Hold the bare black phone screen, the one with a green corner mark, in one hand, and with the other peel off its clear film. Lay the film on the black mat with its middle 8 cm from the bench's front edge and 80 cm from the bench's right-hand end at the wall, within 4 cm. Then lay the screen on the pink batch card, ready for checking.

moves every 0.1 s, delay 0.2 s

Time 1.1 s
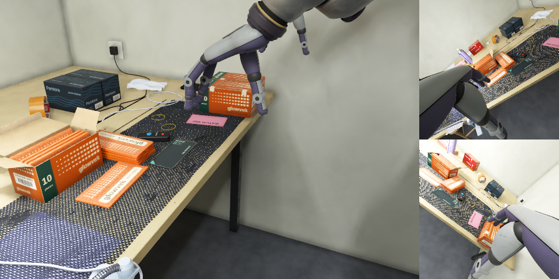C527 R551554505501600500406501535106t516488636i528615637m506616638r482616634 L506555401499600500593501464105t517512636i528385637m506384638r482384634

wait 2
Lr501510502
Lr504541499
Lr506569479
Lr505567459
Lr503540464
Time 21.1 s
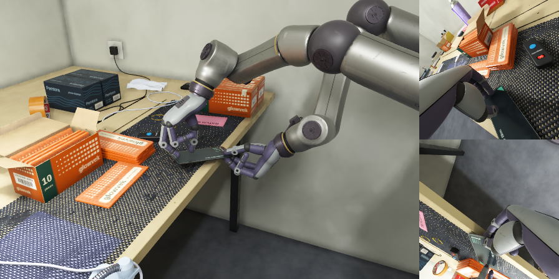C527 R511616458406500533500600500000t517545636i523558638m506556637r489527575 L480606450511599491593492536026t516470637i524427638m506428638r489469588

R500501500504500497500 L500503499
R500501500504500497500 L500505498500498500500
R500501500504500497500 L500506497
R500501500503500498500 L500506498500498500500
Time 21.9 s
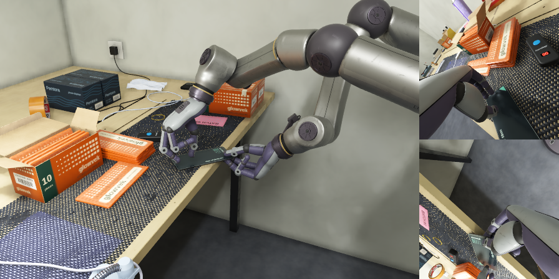C527 R511617458406503533507599509000t517545636i523558638m506556637r489528571 L480609449512599492592492540026t516470637i524427638m505428638r489469588

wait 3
L500501500
L500502500
L500502500
L500501500
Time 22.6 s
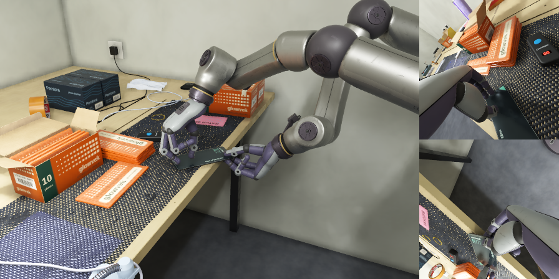C527 R511617458406503533507599509000t517545636i523558638m505556637r489528571 L480609449512599492591492540026t516470637i524427638m506428638r489469588

L500501500
L500502500
L500502500
L500502500
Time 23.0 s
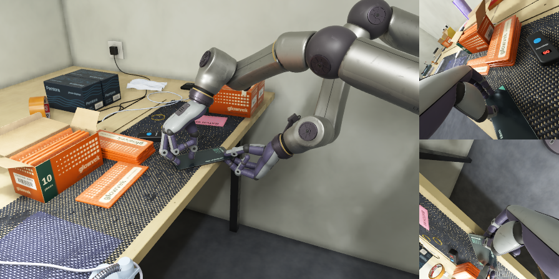C527 R511617458406503533507599509000t517545636i523558638m506556637r489528571 L480610449512599492591492540026t516470637i524427638m505428638r489469588

L500500500
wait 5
L500499500
L500498500
Rt503535482i498478489 L499498500
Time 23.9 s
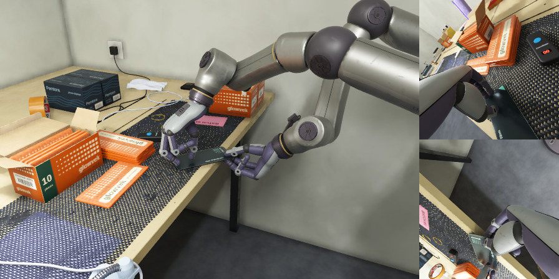C527 R511617458406503533507599509000t517544636i523558638m506556637r489528571 L480610449512599492591492540026t516470637i524427638m506428638r489469588

L499500500
L499502500
L500502500
hold
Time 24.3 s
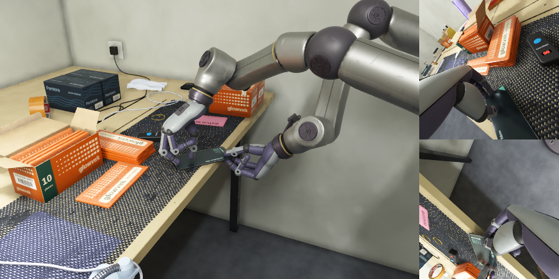C527 R511617458406503533507599509000t517544636i523558638m506556637r489528571 L480610449512599492591492540026t516470637i524427638m505428638r489469588

L500501500
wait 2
L500499500
hold
L499499499
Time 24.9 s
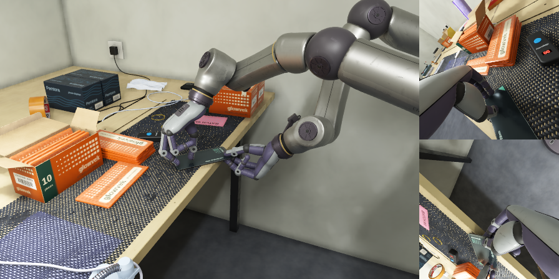C527 R511617458406503533507599509000t517544636i523558638m505556637r489528571 L479610449512599492591493540026t516470637i524427638m505428638r489469588

hold
L499500500
L500502500
hold
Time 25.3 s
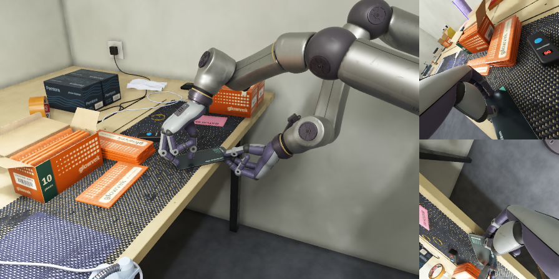C527 R511617458406503533507599509000t517544636i523558638m505556637r489528571 L479610448512599492591492540026t516470637i524427638m505428638r489469588

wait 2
L501501501
L502501501
Rt502535482m500483490 L503501501
L503501501
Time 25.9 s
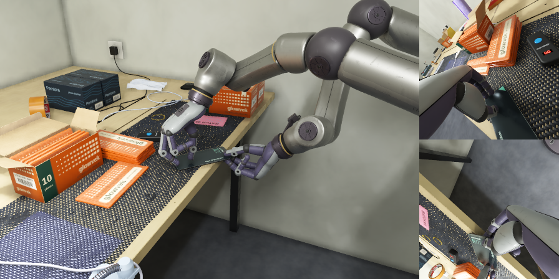C527 R511617458406503533507599509000t517544636i523558638m505556637r489528571 L479610448512599492591493540026t516470637i524427638m506428638r489469588

hold
hold
Li500501500
hold
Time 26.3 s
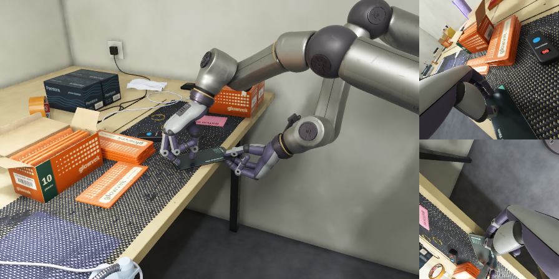C527 R511617458406503533507599509000t517544636i523558638m505556638r489528571 L480610449512599492591493540025t516470637i524428638m505428638r489469588

hold
L499500499
L498498499
L497498499
L497499499i500499500
L498500499
L499500499
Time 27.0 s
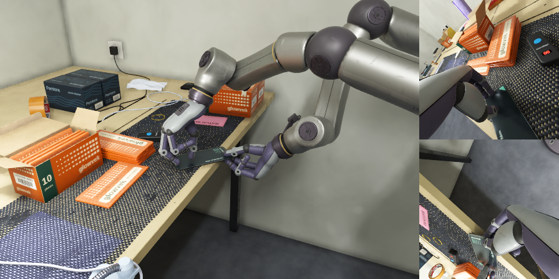C527 R511617458406503533507599509000t517544636i523558638m505556638r489528571 L479610448512599492591492540025t516470637i524428638m506428638r489469588

L499501500
L499502500
hold
hold
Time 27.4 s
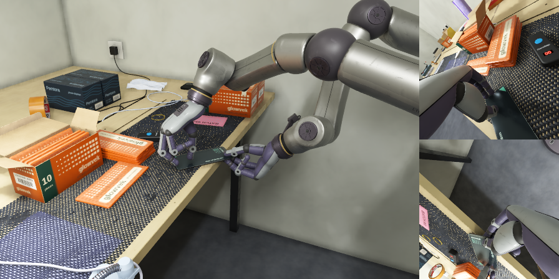C527 R511617458406503533507599509000t517544636i523558638m505556638r489528571 L479610448512599492591492540026t516470637i524427638m506428638r489469588

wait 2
L501501500
L502501501
L503501501
L503502501
L503502501i500502500
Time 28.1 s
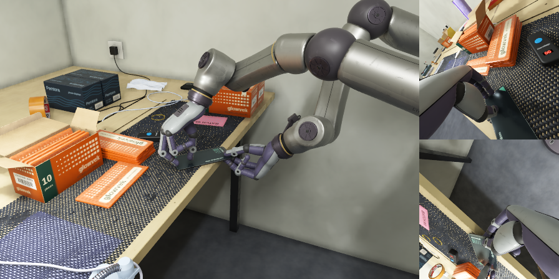C527 R511617458406503533507599509000t517544636i523558638m505556638r489528571 L479610448512599492591493540026t516470637i524426638m505428638r489469588

hold
L502502501
Li500504499
Li500505499
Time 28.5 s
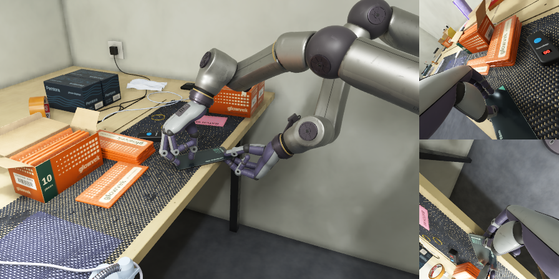C527 R511617458406503533507599509000t517544636i523558638m506556638r489528571 L480610449511599492591493540027t516470637i525424639m505428638r489469588

Li499506499
L502504501
L503505501i499507499
L504506502
L505507502i499508498
hold
Li499509498
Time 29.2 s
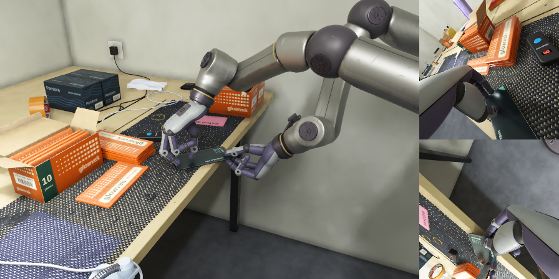C527 R511617458406503533507599509000t517544636i523558638m505556638r489528571 L480610449510599492591494541027t516470637i525424639m505428638r489469588

Li499510498
hold
Li499511497
L503506501501501495500i499512497
L502506501502501491500
L502505501503500489500i499513497
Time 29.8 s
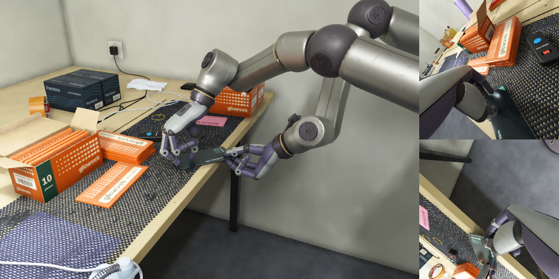C527 R511617458406503533507599509000t517544636i523558638m506556638r489528571 L480610449511599492591493541027t516470637i525424638m505428638r489469588

L503506501504500490500
L504506501503501493500i499513497
Li499514497
hold
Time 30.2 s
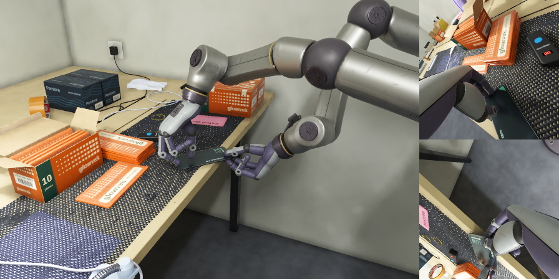C527 R511617458406503533507599509000t517544636i523558638m505556638r489528571 L479610449521598497590482540027t516470637i525425638m505428638r489469588

Rt501534482i498477488m500484490 Li499514497
Li499515496
L505508502500501496500
L505508502501501495500i499515496
L505509502501501494500i499515496
L507509502501501494500
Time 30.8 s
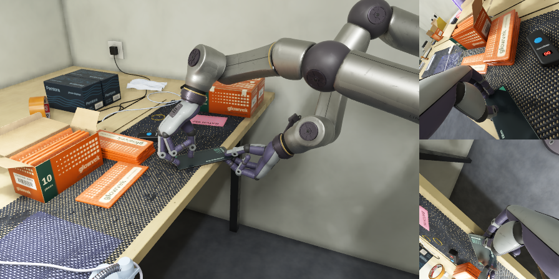C527 R511617458406504534507599509000t517544636i523557638m505556637r489528571 L479610449523597497590480540026t516470637i525426638m506428638r489469588

hold
Li499515496
hold
hold
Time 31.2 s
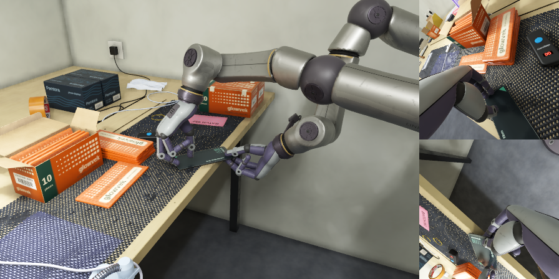C527 R511617458406504534507599509000t517544636i523557638m505556637r489528571 L479610448526597499589477540026t516470637i524426638m506428638r489469588

L507511503499501498500
L507512503499501499500
L508513503499501500500
L509514503499501499500
L509514503499501498500
hold
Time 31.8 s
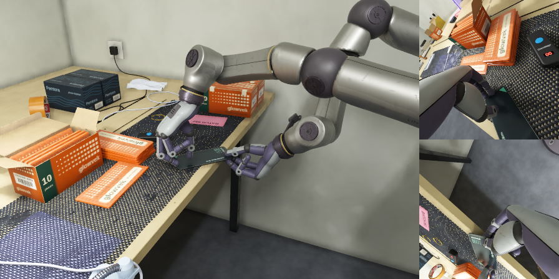C527 R511617458406504534507599509000t517544636i523557638m506556637r489528571 L479610448522597498589480540025t516470637i524429637m506428638r489469588

Li499512497
Li499511497
Li499511498
L509513503499501499500
L510512503498501501500i499510498
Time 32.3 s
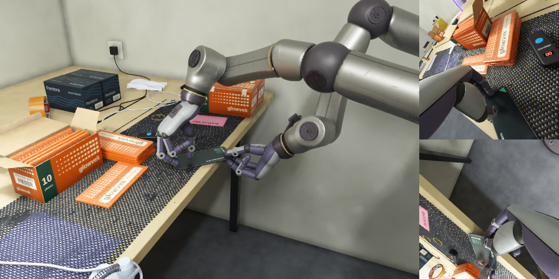C527 R511617458406504534507599509000t517544636i523557638m505556637r489528571 L479610448521598497590482540025t516470637i524429637m505428638r489469588

L510511503497501502500
L510510503497501503500
L509510503497501503500i499510497
L509509503498501503500i499510497
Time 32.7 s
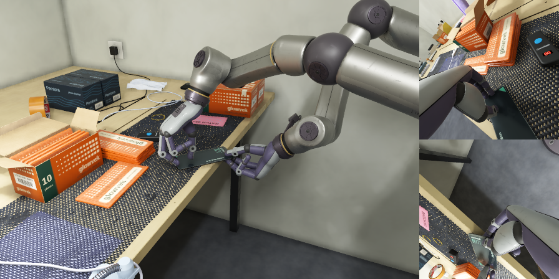C527 R511617458406504534507599509000t517544636i523557638m505556637r489528571 L479610449515599495591488541025t516470637i524428638m505428638r489469588

L508508503498501503500
L507507503497501503500
L507506502497500504500
L507505502498500504500
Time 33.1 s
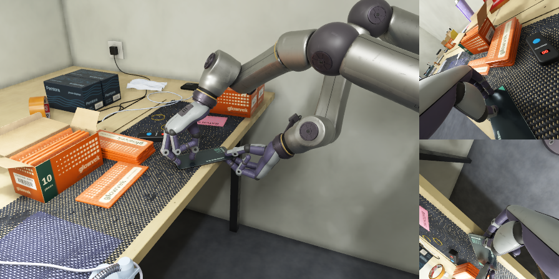C527 R511617458406504534507599509000t517544636i523557638m506556637r489528571 L480611449507599491591498541026t516470637i525426638m506428638r489469588

L505504502i499514496
Li499516495
hold
Lt500503501i499517495
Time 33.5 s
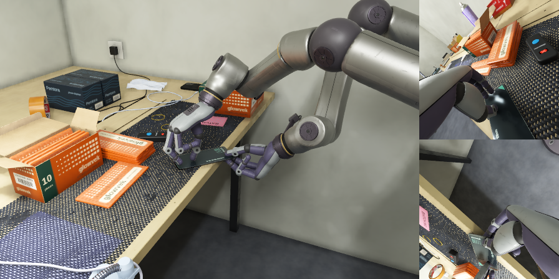C527 R511617458406504534507599509000t517544636i523557638m505556637r489528571 L481611450500599488591504541026t516468636i525424639m505428638r489469588

Lm500491500
Lm500489501
Lm500489500
Lm500488500
Lm500488500
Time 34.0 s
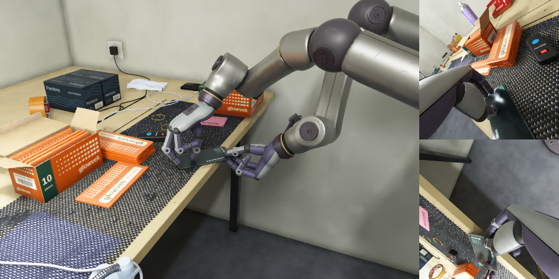C527 R511617458406504534507599509000t517544636i523557638m506556637r489528571 L481611449501599488591504541029t516468637i525424639m505420638r489469588

Lm500490500
hold
hold
hold
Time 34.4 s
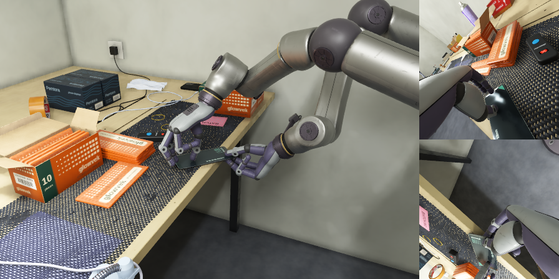C527 R511617458406504534507599509000t517544636i523557638m505556637r489528571 L481611449501599488591504541037t516468637i525424639m506406638r489469588

hold
L504504502498501501500
L505504502498501503500
L505504502498500503500
L505504502498500503500
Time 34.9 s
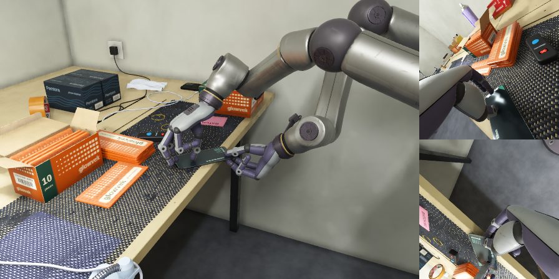C527 R511617458406504534507599509000t517544636i523557638m506556637r489528571 L481611450499599487591506540038t517468637i525424639m505404638r489469588

L505504502498501503500
L505504502498501503500
L504504502
hold
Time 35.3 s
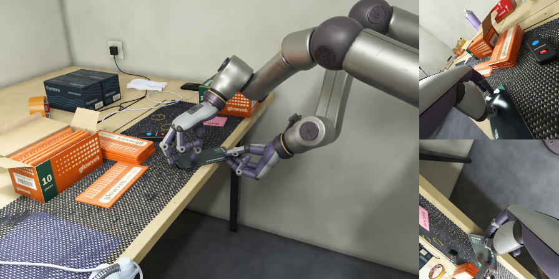C527 R511617458406504534507599509000t517544636i523557638m505556637r489528571 L482610450494599485591512540037t517468637i525424638m506404638r489469588

hold
Rt500534482m500485491 L504504502499500501500
L505504502499500502500
L505503502498501503500
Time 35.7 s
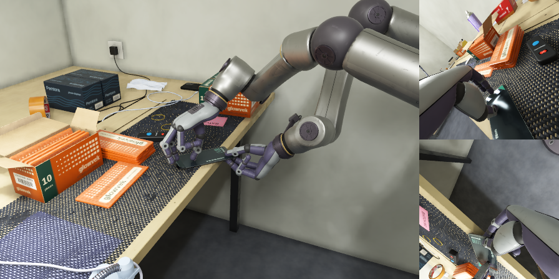C527 R511617458406504534507599509000t517544636i523557638m505556637r489528571 L482610450493598484591513540037t517468637i525424638m505404638r489469588

L505503502498501503500
L505503502498500503500
L505503502499500502500
hold
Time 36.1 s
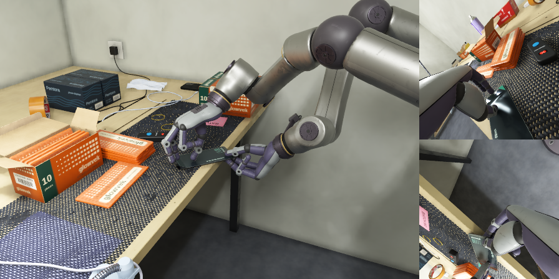C527 R511617458406504534507599509000t517544636i523557638m506556637r489528571 L482610450487598482590519540037t517468637i525425638m506404638r489469588

hold
L504503502499500500500
L504503502499500501500
L503503502499501502500
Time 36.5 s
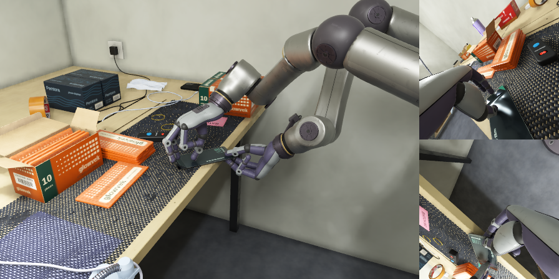C527 R511617458406504534507599509000t517544636i523557638m506556637r489528571 L482610450485597481589521540037t517469637i525425638m505404638r489469588

hold
L503503501499500501500
L503503501499500501500
hold
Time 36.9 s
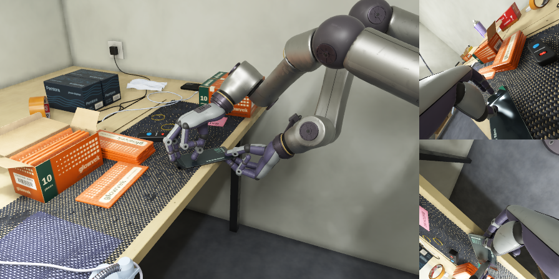C527 R511617458406504534507599509000t517544636i523557638m506556637r489528571 L482610450482596480589524539038t516470637i525426638m506404638r489469588

hold
L502503500503501499500
L502503500507502498500
L502503499509502497500
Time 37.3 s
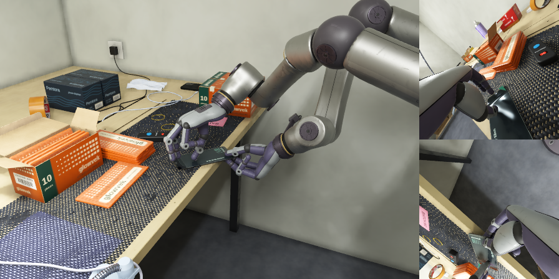C527 R511617458406504534507599509000t517544636i523557638m506556637r489528571 L482609450481596480588526539038t516470637i524427638m505404638r489469588

L502503499510502497500
L502503500508502497500
L503504501504501498500
hold
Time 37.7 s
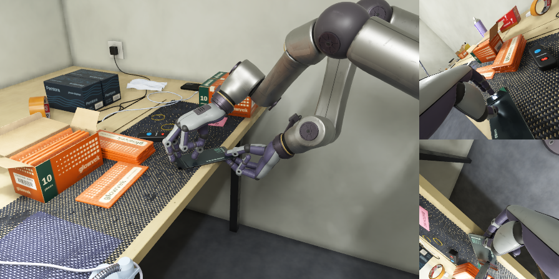C527 R511617458406504534507599509000t517544636i523557638m506556637r489528571 L482609450482598492589520540038t516471637i524428637m506404638r489469588

hold
R500500500 L500500500500500500500
Rt500534483i498476488m500485492
hold
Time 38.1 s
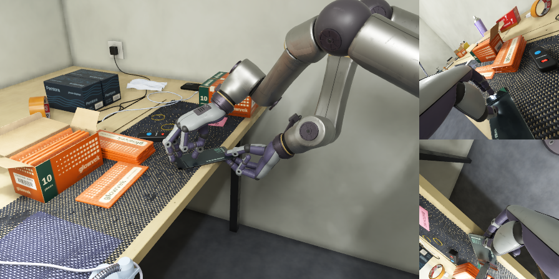C527 R511617458406504534507599509000t517544636i523557638m506556637r489528571 L482609450482598495590518541037t516471637i524430637m506404638r489469588

hold
hold
L498500500500500498500t500499499i501487504m500504500
L497499500499500495500m500510500
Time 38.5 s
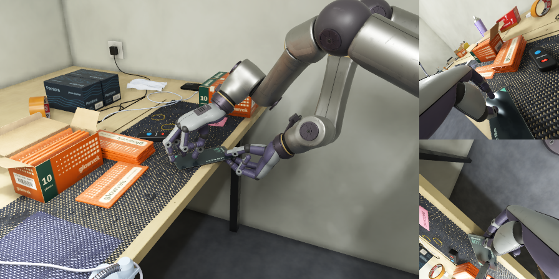C527 R511617458406503533507599509000t516544636i523557638m506556638r489528571 L482609450482598495590518541032t516471637i523440634m506404638r489469588

L496499499499500493500m500512500
L496499499499500491500m500512500
L495499499499500491500m500512500
L495499499499500491500t500499500i500501500m500501500
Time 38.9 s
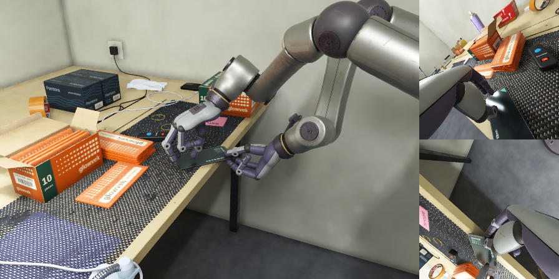C527 R511617458406503533507599509000t516544636i523557638m505556638r489528571 L481609449491599494591511541032t516470636i524428638m506415638r489469588

L495499499498500490500t501488497i499506498m500503498r500501497
L495499499498500491500t500500501i500499500m500505500r500501500
L497502500499501493500t500497499i500502499m500506499r500500499
L498504500499501495500t501490497i500505499m500508498r500501496
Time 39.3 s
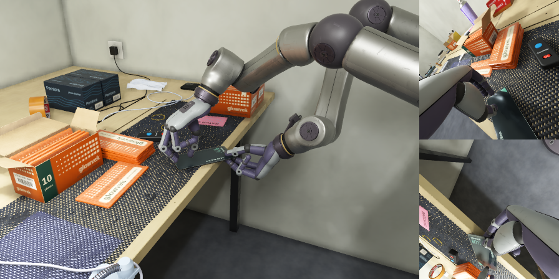C527 R511617458406503533507599509000t516544636i523557638m506556638r489528571 L480608449506600492591498540021t517464635i524431637m505422637r489470587

L499504500t500504501i500498501m500502501r500499501
L500503500m500500501
Lr500499503
hold
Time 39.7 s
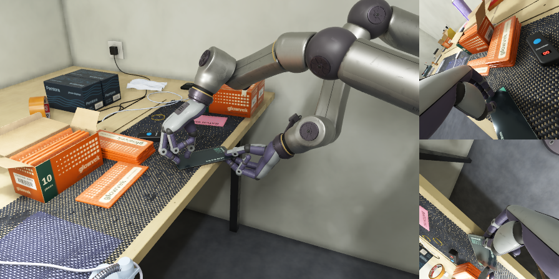C527 R511617458406503533507599509000t516544636i523557638m506556638r489528571 L479610449512599491591493540017t517463636i524431637m506429637r489470586

Lt500501500
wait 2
L499500500
hold
L500501499
L500502500
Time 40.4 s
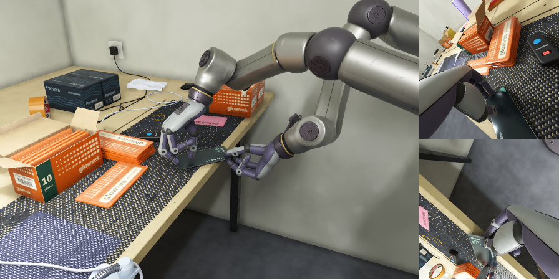C527 R511617458406503533507599509000t516544636i523557638m506556638r489528571 L479610449511599491591493540025t516470637i524427638m506427638r489469588

L500502500
L500502500
hold
hold
